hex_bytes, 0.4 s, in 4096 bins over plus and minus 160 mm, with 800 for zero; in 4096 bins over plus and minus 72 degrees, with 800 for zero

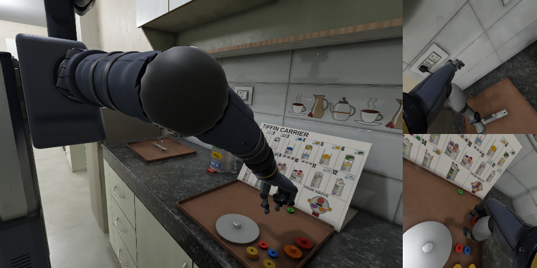R 219 337 522, 0 100 0, 91 0 41, 12, tips 16 28 124, 15 66 126, 6 43 74, -10 40 66, -21 39 59. L -197 108 1243, 14 98 10, -79 17 -59, 96, tips 15 37 106, 21 -130 107, 4 -131 108, -13 -131 105, -30 -124 84. Base. Camera 426, 1 23 97, 100 -4 0

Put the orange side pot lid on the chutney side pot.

4A584097D7F97FF8C8E03800800800800800800800800800800800800800800800800800800800800800000800800800800800800800800800800800800800800800800800800
